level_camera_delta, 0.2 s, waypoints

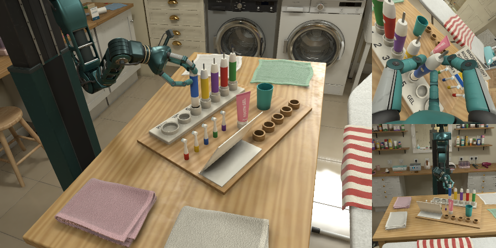R -16 451 921, 88 45 -17, -15 -7 -99, 29, tips 0 -26 152, 18 10 151, -19 11 151. Base. Camera 635, -5 58 82, 100 8 0

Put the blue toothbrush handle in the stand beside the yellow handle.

R500516500500499500485t500514494i496491497m503491497 B500500500
